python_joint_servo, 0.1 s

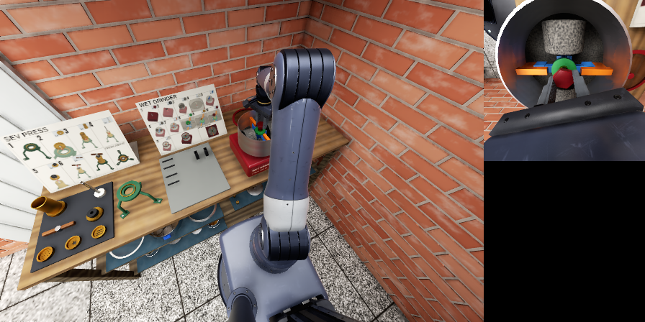R joints 16 37 73 0 70 -131, 542 -137 236, 0 0 -100, 90 43 0, 33. Torso joints 541. Base. Camera 10 130 757, 55 -18 -81, -31 -95 0
arm.servo_j([0.276, 0.650, 1.278, -0.004, 1.216, -2.292])
arm.gripper.move(0.033)
torso.move(0.541)
base.move(0.000, 0.000, 0.000)

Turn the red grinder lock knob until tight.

arm.servo_j([0.275, 0.654, 1.269, -0.003, 1.222, -1.994])
arm.gripper.move(0.000)
